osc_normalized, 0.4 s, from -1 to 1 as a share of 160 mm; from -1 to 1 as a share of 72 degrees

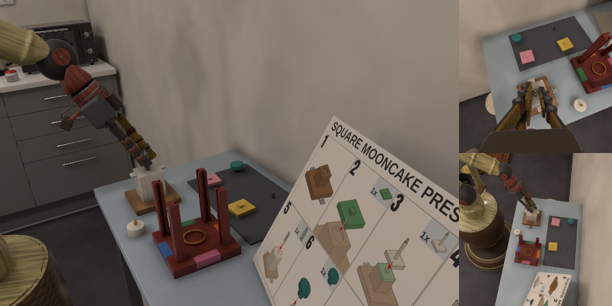R 432 56 115, 50 -4 -87, -8 -100 -1, 14. Camera 422 -817 486, 22 89 -41, 96 -27 -7

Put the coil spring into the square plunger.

[-0.002, 0.002, -0.002, 0.000, 0.000, 0.000, 0.19]
